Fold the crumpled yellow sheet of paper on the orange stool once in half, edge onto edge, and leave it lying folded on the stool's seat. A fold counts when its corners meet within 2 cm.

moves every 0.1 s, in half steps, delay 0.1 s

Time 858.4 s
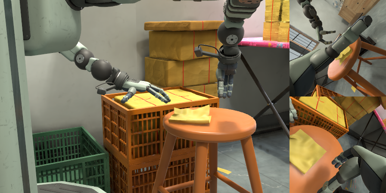C512 R553550489494599489523512597057t514476597i517546605m503545605r489546602e544476408 L497563504541591498411540522081t603496529i519399599m503395602r488399598e401491535

R509498484
hold
hold
hold
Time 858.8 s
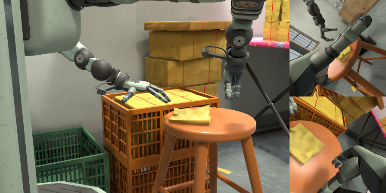C512 R556550485494599491522510597057t514476597i517546605m503545605r489546602e541478402 L497563504541591498411540522081t603496529i519399599m503395602r488399598e401491535

Lt500489506i500496498m500498499
Lt495466517i501492495m500493497r499496498
Lt479442527i502484487m500487493r498489493
Lt453431526i503484485m500483489r498485489
Lt450447519m501486490r498487489
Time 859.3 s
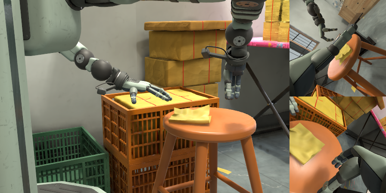C512 R556550485494599491523510597057t514476597i517546605m503545605r489546602e541478402 L497563504541591498411540522056t595455548i520389592m503385597r487392594e401491535

R498498499 Lm501490491r499492493
Li501495495m500494494r499493494
Lt489495501i500497496
R499500504500498500500 Li500497497
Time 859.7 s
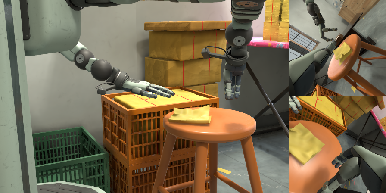C512 R556550485494599491522510597057t514476597i517546605m503545605r489546602e541478402 L498563504541591498411540522026t551415562i522381584m504372586r486379583e401491535

R503504530493488502500 Li500499498r500499499
R506508559484476505500
R502514576476472505500 Lt501500500
R490520575475474504500
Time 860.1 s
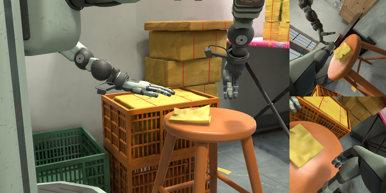C512 R557551493493598482511518598057t514476597i517546605m503545605r489546602e545475412 L498563504541591498411540522025t547413562i522380582m503371586r486378582e401491535

R467528562472482501500 Lr500501500
R445534551470492500500 L498498496497500500500
R435540534474498501500 L503496485486500505500
R436542520484498501500 L508496472473498510500t499500500
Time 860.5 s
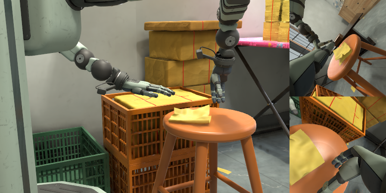C512 R549558505495592462500539592057t514476597i517546605m503545605r489546602e548471439 L497563504540591496411540521025t548413562i522380581m503371586r486379582e401491535

R455532494493500500500 L513496465466496512500
R472518477 L516498465463496513500
R484512468e506516475 L523500465462496512500
R490510470e505514474 L529502467463498510500
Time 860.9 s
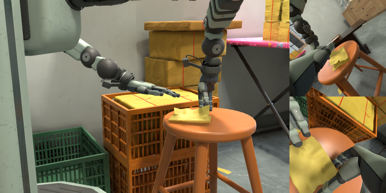C512 R541564503495590457500544590057t514476597i517546605m503545605r489546602e547472446 L501563496532591474407536510025t547413562i522380581m503371586r486379582e404493533

R494510478 L538504471464498508500
R495510489 L545506476466496510500
R498514493 L552510476467496508500
R498512496 L555512476471496506500
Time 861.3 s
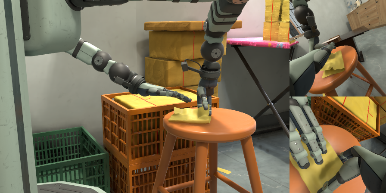C512 R540567499494590457500543590057t514476597i517546605m503545605r489546602e548474442 L509564489527584452405530499025t547413562i522380581m503371586r486379582e410498527

R498506499 L542520484480496503500
L522528494492498501500
L507532500
L503526500
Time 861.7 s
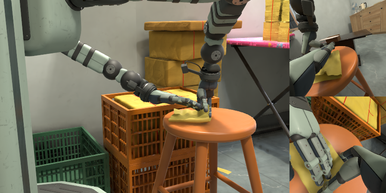C512 R540568499495590457500543590056t514476597i517544605m503544604r489546602e548474443 L517569486526578442404527494025t547413562i522380581m503371586r486379582e418505518

L500522500
R498502496 L500518500
L497516500
L497514500
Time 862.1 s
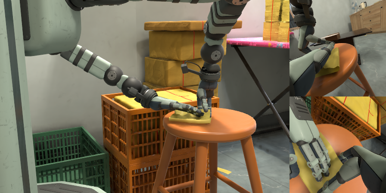C512 R540568499495590457500543590056t514476597i517544605m503544604r489546602e548474443 L517573487526578443404527494025t547413562i522380581m503371586r486379582e420508514

L498508499
Lr499500501
hold
Lr498501501
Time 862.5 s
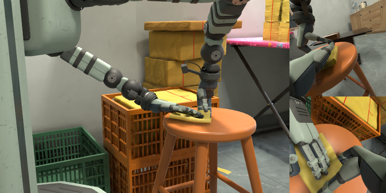C512 R540568499495590457500543590056t514476597i517544605m503544604r489546602e548474443 L517575486526578443404527494025t547413562i522380581m503371586r487377581e420509513

Lr498501501
Lr497501501
R500504497 L498504499r497501502
L495508496
L492508491
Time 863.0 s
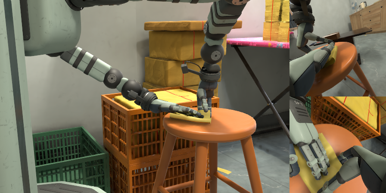C512 R540568499495590457500543590055t514476597i517543605m504544604r489546602e548474443 L517575486526578443404528494025t547413562i522380581m503371586r486377580e420509513

L488506486r497502502
L486506482
L485504479
L485504479r498504504
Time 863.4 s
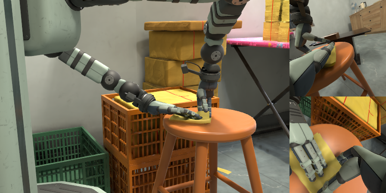C512 R540568499495590457500543590055t514476597i517543604m504543604r489546602e548475443 L515576484527578443404528493025t547413562i522380581m503371585r485375578e419510514

L485504479
L489504485r499505505e494510498
Lr499505505e498508496
L495506494r500505505
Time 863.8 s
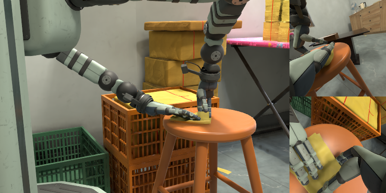C512 R539568499494590457500543590055t514476597i517543604m504543604r489546602e548474443 L514576482527578443404529493025t547413562i522380581m503371585r483376579e417511515

Lr500505505
Lr501505504
R500504497 L493510492498502509500
L492512491499502514500r501504503
R500506497 L491512488r500508507
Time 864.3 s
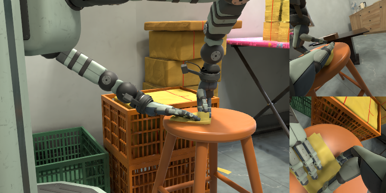C512 R539568499494590457500543590054t514476597i517542604m504543604r489546602e548475443 L514576481526578443404528493025t547413562i522380581m503371585r485374576e417511515

L487510483500500507500r499507508
L485508479m500502502r499509510
L484508481r499509511
L484508478m501502503r499511513
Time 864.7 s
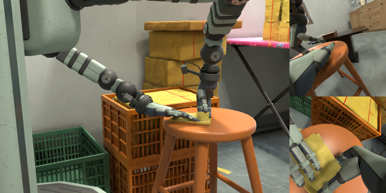C512 R539568499494590457500543590053t514476597i517541604m504542603r489545602e547475443 L513577479525579444403525493026t547413562i522380581m503370584r485372572e417510515

L484508481m501503503r499512515
L487508483m501503504
Lm501503504r500513516
Lr500513516
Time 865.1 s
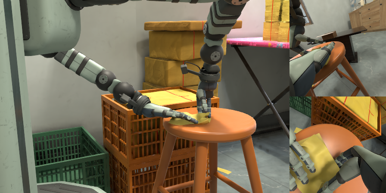C512 R539568499494590457500543590053t514476597i517541604m504542603r489545602e547475443 L511576477525579444403525493025t547413562i522380581m504371585r484373573e415510516

Lm500503503r500514516
Lr500515518
L493500492r500518519
R502502497 L493486492m499502501r501520521
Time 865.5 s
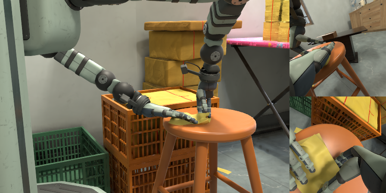C512 R539568499495590457500543590053t514476597i517541604m504542603r489545602e547475443 L511576477526579445404526492025t547413562i522380581m505372586r484373574e415510516

L492476494m499501500r501521520
R501500498 L490472497501504506500m499499499r502519516
R501498498 L481466509512504501500r501513510
R501498498 L470462518524506498500r501509506
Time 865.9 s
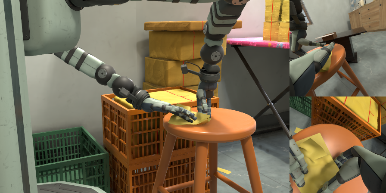C512 R539568499494590457500543590054t514476597i517541604m504542603r489545602e547475443 L510571477524580445403524494024t547413562i522380581m504373587r485387591e415507520

L461472526530506497500m500499499r501504503e473458540
L460484530531506495500r500491493
L458496536530508492500r500487490
L456502542533508492500r500488490
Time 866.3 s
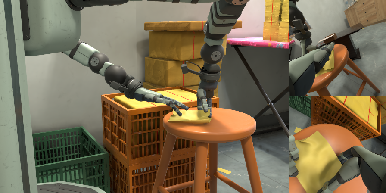C512 R540568499494590457500543590055t514476597i517543604m504543604r489546602e548474443 L503566482524589460404527502025t547413562i522380581m504372586r486393595e410499527

L456508547532506494500r500492492
L455508551532506494500r500495494
L450512558532506494500e462486522
L453514557530506492500e459492519
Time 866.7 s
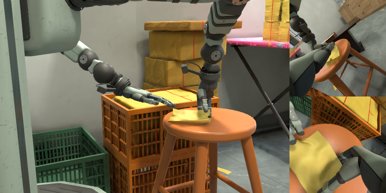C512 R540568499495590457500543590055t514476597i517543604m504543604r489546602e548474443 L494568493527594481406530514025t547413562i522380581m504371586r486380583e403493533

L468510536518504496500
L488502513
L499498502503500500500
hold
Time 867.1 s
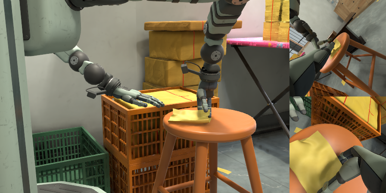C512 R540568499495590457500543590055t514476597i517543604m504543604r489546602e548474443 L488570502530595493407531521025t547413562i522380581m504371586r486379582e398491536

L500500497
L500504500
L501522508500500493500
L504540518502500487500
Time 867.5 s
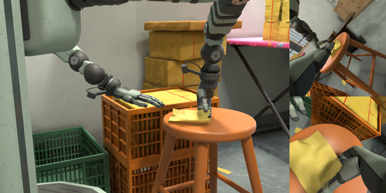C512 R540568499495590457500543590055t514476597i517543604m504543604r489546602e548474443 L488570502530595494407531521025t547413562i522380581m504371586r486379581e398491536

L510546517503500490500
L517538510502500494500
L524524501
L528510496
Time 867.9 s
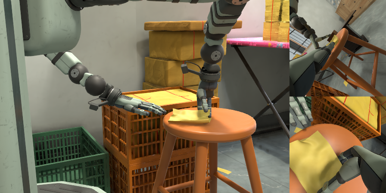C512 R540568499495590457500543590055t514476597i517543604m504543604r489546602e548474443 L490579505536593495409537521025t547413562i522380581m504371586r486379581e399500533

L529502491
L527500490
L525502489
L524502488
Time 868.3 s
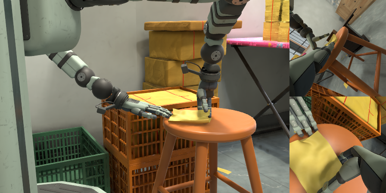C512 R540568499494590457500543590055t514476597i517543605m504543604r489546602e548474443 L496580504537593495410537521025t547413562i522380581m504371586r486379581e404502529

L517506490
L512510494
L505512496
L502514497
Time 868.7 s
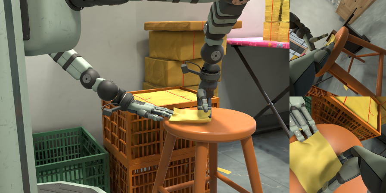C512 R540568499495590457500543590055t514476597i517543605m504543604r489546602e548474443 L501581502537593495410537521026t547413562i522379580m504370585r486379581e407503527

L500512497i500501502
Li500502503r500501502
Li501503504m501503504
Li501504505m501504505
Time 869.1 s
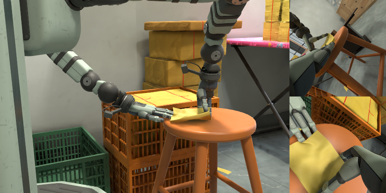C512 R540568499495590457500543590055t514476597i517543605m504544604r489546602e548474443 L502582501539592495410539521028t547413562i522377578m503369582r485377580e408505526

R498500499 Lr500502503
R500494500498502499500 Li501505505m501505506
R499490504495506496500 Li501505505r499503503
R491488508491512498500
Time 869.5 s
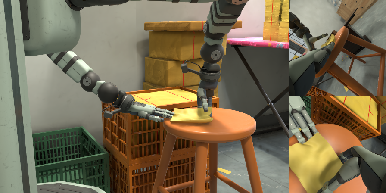C512 R540567499495590456501544590057t514476597i517545605m503545605r489546602e547474443 L502582501539592495410539521027t547413562i522378579m504370584r485377581e408505526

R482490511487518501500 Li501505506m500505506r499503503
R481494513489514502500
hold
R496498499498502499500 Li501505506r500502503
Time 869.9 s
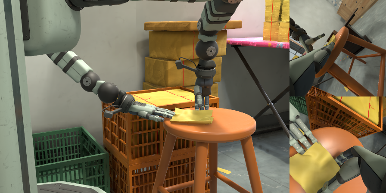C512 R537566501490586450510551586057t514476597i517546605m503545605r489546602e546473449 L502582501539592495411539521026t547413562i522378580m504370585r485378582e408505526

R498498499 Lm500504505
R498498499500500500500
Lr500501501
L498498499500500500500i501504505m500505505
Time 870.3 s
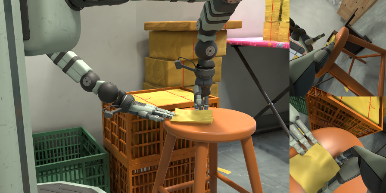C512 R537566501490586450510551585057t514476597i517546605m503545605r489546602e546473450 L502582501539592495411540521026t547413562i522379580m504370585r485378582e407505526

Lm500505505r500501500
Li501505504m500503503
Lm500504503r500499499
L497504500m500503502
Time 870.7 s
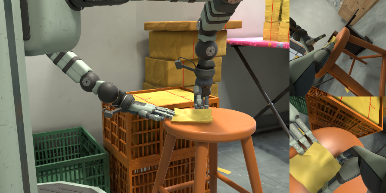C512 R537566501490586450510551585057t514476597i517546605m503545605r489546602e546473449 L502581501541591494411541521024t547413562i523381583m504373587r485379583e407505526

Li500503502
Li500502502
hold
R492498501497504500500 L496506499
R483498503493508500500 L494508501502500504500i499502503
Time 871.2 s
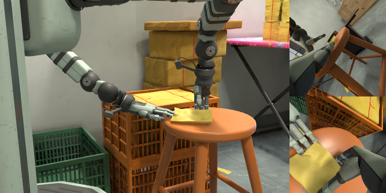C512 R537566501490586450510551585057t514476597i517546605m503545605r489546602e546473449 L502582501540591494411541521024t547413562i523381582m504373587r485378582e407505526

R479500502490510500500 L494512501502500507500m500502503
R477500501489510502500 L493514500i499502503m500504504
R484500501 L493512500502502507500m500504504
R492498501497502500500 L494512501m500504504
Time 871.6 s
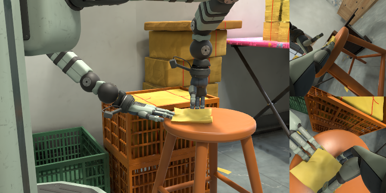C512 R532566501486582445516557581057t514476597i517546605m503545605r489546602e545473454 L502582501540592495411540521026t547413562i522378580m503370584r485378581e407505526

Lm501502504
Lm501504506
Lr501502501
Rt499505503 Li500505506m501506506r501502502
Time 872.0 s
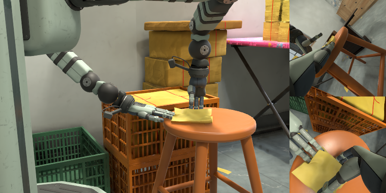C512 R532566502485582444516557580057t514476597i517546605m503545605r489546602e545473455 L502582501539592495411540522027t547413562i522377579m503369584r485377581e408505526

Rt499513506 Lm501507508r501502502
Rt498520506 Li500506506m501508508r501502502
Rt498527505 Lm501505505
Rt499536503 Li500506506m500508508
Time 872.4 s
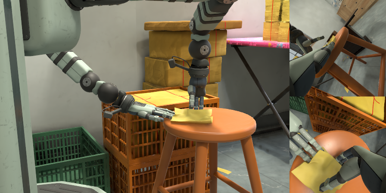C512 R532565502486582444516557580042t512491603i517546605m503545605r489546602e545473455 L502582501540591495411540522026t547413562i522379581m504371585r485379582e408505526

Rt501536500 Li500506506m500505504
Rt502530498 Lm500508507
Rt502522497 Li500506506m500504503r500499500
Lm500504503
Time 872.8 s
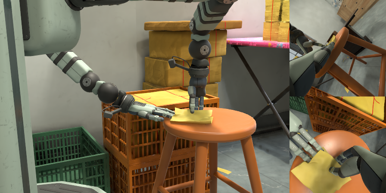C512 R532566502486582444516557580003t513530604i517546605m503545605r489546602e545473455 L502582501540591495411541522025t547413562i522380581m504371586r486379582e407505526

Lm500504502
hold
Li500506507m500504502r500500499
Lm500505503r500500499
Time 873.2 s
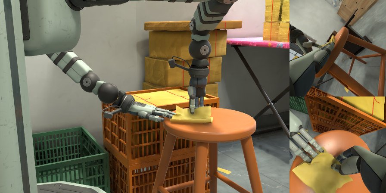C512 R532566502486582444516557580000t513536604i517547606m503546605r489546602e545473455 L502582501540592494411540522026t547413562i522379580m504371584r485378582e408505526

R502500507 Li500507508m500501500r500501500
R507500518 Li500508509m500504504
R507500525 Lm500502503
R505500526 Li500508509m501503504r499501502
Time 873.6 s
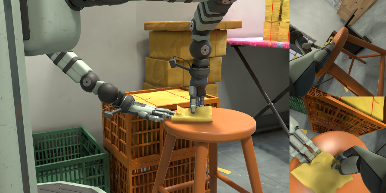C512 R533566504486582444516557580000t513536604i517548606m503546605r489546602e544473457 L502582501540592494411540522026t547413562i522378579m503371583r485378580e408505526

R508500526 Li500509509m501503505
R508500526 Lm501504506
R508500526 Li500509509m500505507
R508500526 Li500509509m500504505r500502502
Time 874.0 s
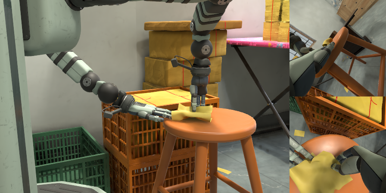C512 R535566510485582444516557580000t513536604i517548606m503546605r489546602e542473462 L502582501540592494411540522026t547413562i522378580m504370584r485378581e408505526

R506498519 Li500510510m500506507
hold
hold
hold
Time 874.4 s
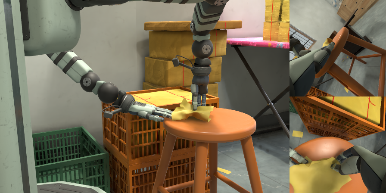C512 R536566513485582444516557580000t513536604i517548606m503546605r489546602e541473465 L502582501540592494411540521025t547413562i522379581m504371585r485379582e408505526

R495500486 Lr501501501
R492500474 Li501510510
R491500468
R490500470
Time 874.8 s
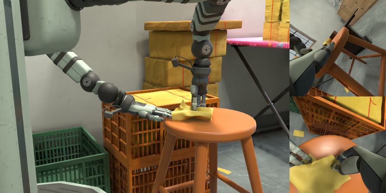C512 R535566509486582445516557580000t513536604i517548606m503546605r489546602e542473463 L502582501540591494411540521025t547413562i522379581m504371586r485379582e408505526

R488500469 Lr500500501
R490500470
R491498468 Lr501500500
R490498470 Lr500499499
